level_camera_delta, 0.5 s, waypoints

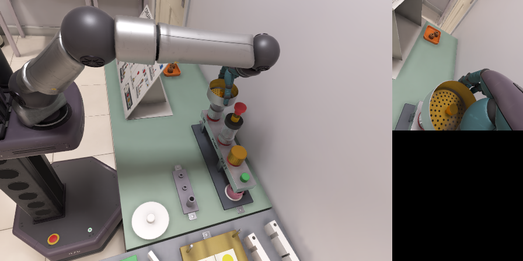R 178 440 567, 0 100 0, -4 0 100, 96, tips 15 -13 123, 21 107 124, 4 105 125, -12 104 121, -28 104 103. Base. Camera 1476, 15 75 64, 98 -19 0

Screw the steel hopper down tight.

R499500499500597501486t502555500i499471505m500487501r500497500l501497502 B500500500
